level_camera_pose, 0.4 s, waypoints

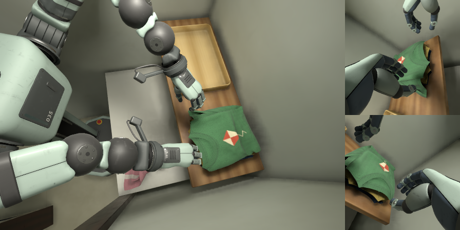R 85 468 46, 37 93 2, 93 -37 3, 25, tips 13 21 104, 18 58 105, 3 58 105, -11 60 102. L 88 460 194, 13 99 -10, -76 16 63, 31, tips 13 -18 105, 18 -61 105, 4 -61 105, -10 -62 102. Base. Camera 965, 9 94 32, 99 -10 0
R521617261537593502593463503025t500500500i500500500m500500500r500500500 L522615299513599490424516563031t500500500i500500500m500500500r500500500 B500500500

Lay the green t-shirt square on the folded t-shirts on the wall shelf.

R518632274575566502566425502026t500499500 L530628306509598481462521590031i500500501
